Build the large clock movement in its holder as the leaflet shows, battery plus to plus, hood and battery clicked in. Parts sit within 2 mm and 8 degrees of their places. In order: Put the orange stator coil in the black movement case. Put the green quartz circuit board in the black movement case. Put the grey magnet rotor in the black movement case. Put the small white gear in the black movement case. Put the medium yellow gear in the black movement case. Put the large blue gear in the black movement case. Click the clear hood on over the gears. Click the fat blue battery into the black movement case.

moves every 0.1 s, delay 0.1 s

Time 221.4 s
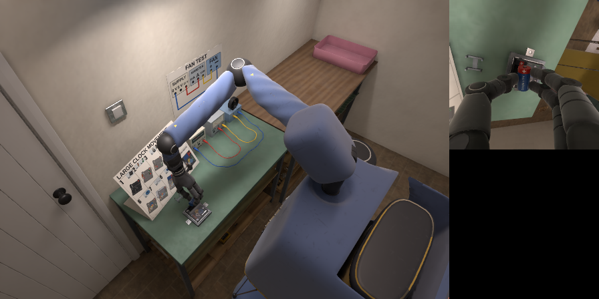C550 R460789416527594479582466454020t500478676i515520678m485520678e517665496

R496504494501514495500e493495494
R497504495501511496500e495500496
R498503496500507498500e498506498
R499503497500504499500
R500502499500502499500
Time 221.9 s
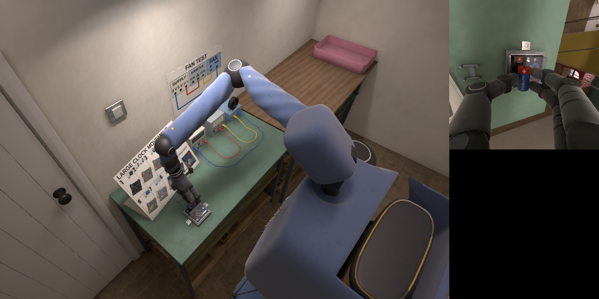C550 R458791414529592475571462440020t500478676i515520678m485520678e515665495

hold
hold
R500499498
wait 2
R499501499
R499503500500499500500
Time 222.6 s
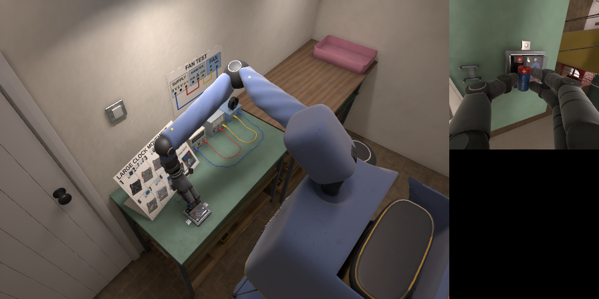C550 R458792414529592474570461440020t500478676i515520678m485520678e514665495

R500504499
R500505499
R500505499
R500504499
R500503498
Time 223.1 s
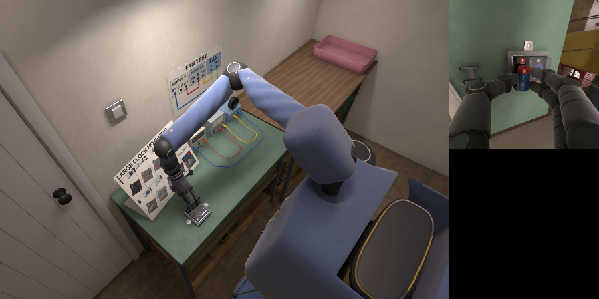C550 R458795415529592474570461441020t500478676i515520678m485520678e513667494

R500502499
R500501499
R500501499
hold
hold
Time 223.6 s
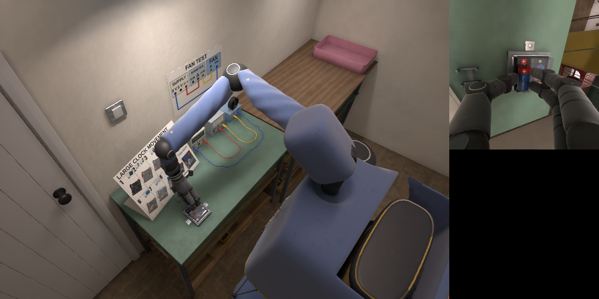C550 R458796415529592474570461441020t500478676i515520678m485520678e513668494

hold
Rt500503499i500497499m500497499
Rt500499500i500499500m500499500
Rt500498500i500502500m500502500
Rt500498500i500503500m500503500
hold
Ri500502500m500503500
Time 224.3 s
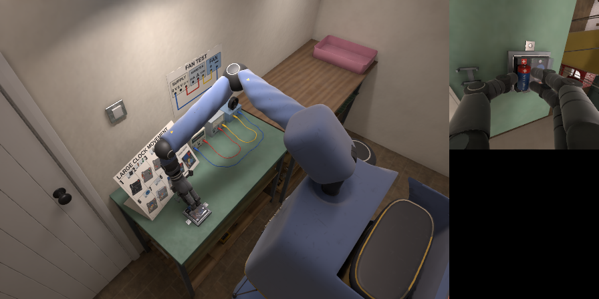C550 R458796415529592475571461441025t500475676i515523678m485523678e513668494

Rt500499500
Rt500499500i500501500
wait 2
R500496499
R501492498501500501500t500504500i500497500m500496500
R501489497504500504500i500496500m500495500
R502488497508500508500t500505500m500495500
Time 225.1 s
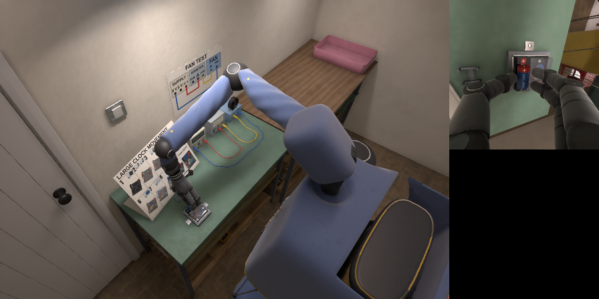C550 R458794415528593476571463440024t500476676i515523678m485523678e514666494

R503491496510500511500t500505500i500496500m500495500
R504495496511500512500t500504500i500496500m500495500
R504497496511499512500t500504500i500496500m500495500e499487497
R503496496511499512500t500504500i500496500m500495500
R502497496510500512500t500504500i500496500m500495500
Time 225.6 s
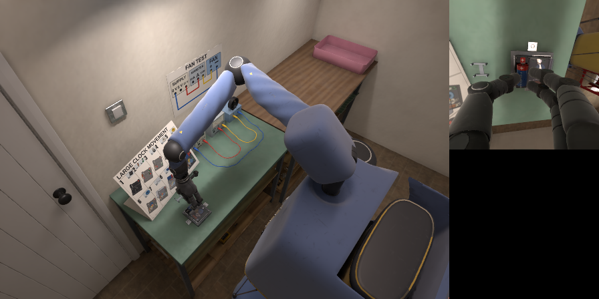C550 R459791414508600494576490436011t500483676i515517678m485515678e515658494

R502499496508500510500t500504500i500496500m500495500
R502501497505500506500t500504500i500496500m500495500
R501502498t500504500i500496500m500495500
R500503499t500504500i500496500
R499503499500500499500t500504500i500496500
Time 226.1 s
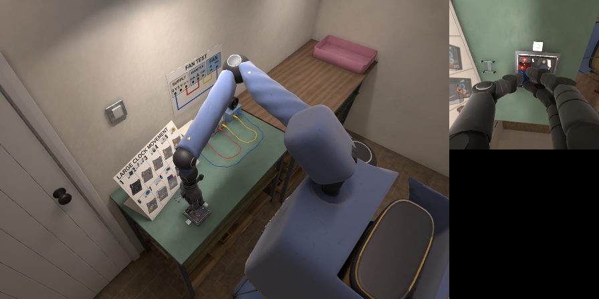C550 R460792413495600504576506436000t500488676i515512678m485509678e513657492

R499503500496500495500t500500501i500499500
R497504501493500491500t500502499i500498499m500496499
R496505503491500489500t500504498i500497499m500495498
R496506503491500489500
R497506502494500493500
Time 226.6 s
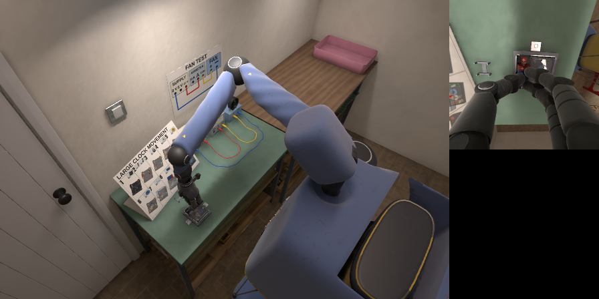C550 R459794414509599493576489436000t500492676i515509678m485507678e514662494

R499506500
R500507499t500502499e499503500
R500508499
hold
hold
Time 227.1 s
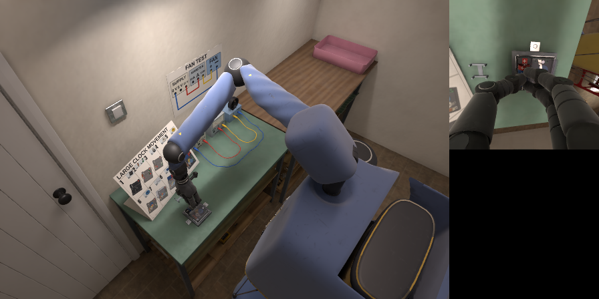C550 R458795414513599489576483437000t500493675i515508677m485508677e515662494

hold
hold
hold
hold
hold
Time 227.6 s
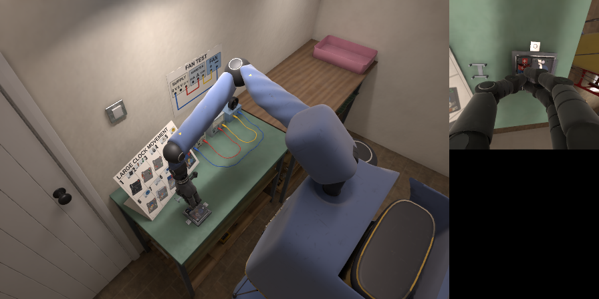C550 R458795414513599489576483437000t500493675i515508677m485508677e515662494

hold
R500502499
R500496499
R500491498
R501487498i500499499
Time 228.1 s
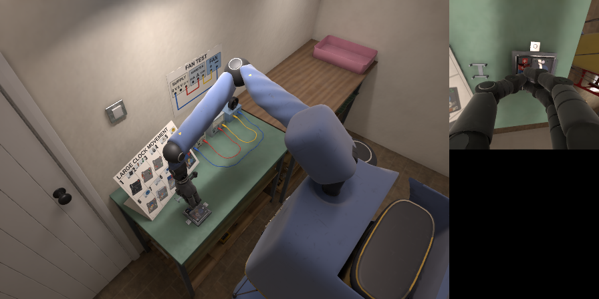C550 R458794415513599489576483437000t500493675i515508677m485506677e515661494

R501489498t500491501i500510501m500508501
R501494498t500472503i500526502m500525502
R503496498501498501500t500458501i500533502m500541501
R504495497501496501500t500465500i500534500m500533500
R506493496500494502500m500524499
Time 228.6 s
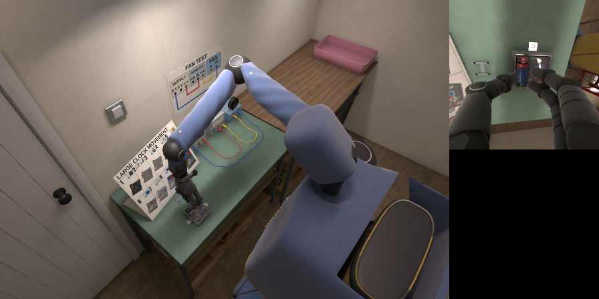C550 R459790414512599491577485438050t500461678i515533679m485534679e515658494

R509492495500493502500t500492499
R511491495500492502500
R512490495501492502500
R512490494501492502500
R512490494501492502500
